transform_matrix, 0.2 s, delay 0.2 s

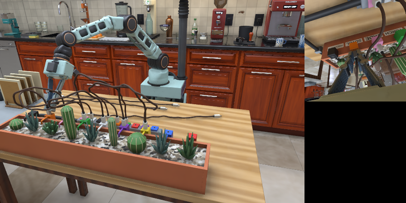R 756 -246 129, 58 -1 -81, 2 100 0, 12. Base. Camera 1403 370 508, -87 -26 -42, -28 96 -2
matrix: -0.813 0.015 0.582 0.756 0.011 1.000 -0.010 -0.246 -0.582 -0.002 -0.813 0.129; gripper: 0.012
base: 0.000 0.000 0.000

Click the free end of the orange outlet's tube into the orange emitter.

matrix: -0.808 0.015 0.590 0.756 0.010 1.000 -0.012 -0.247 -0.590 -0.004 -0.808 0.133; gripper: 0.022
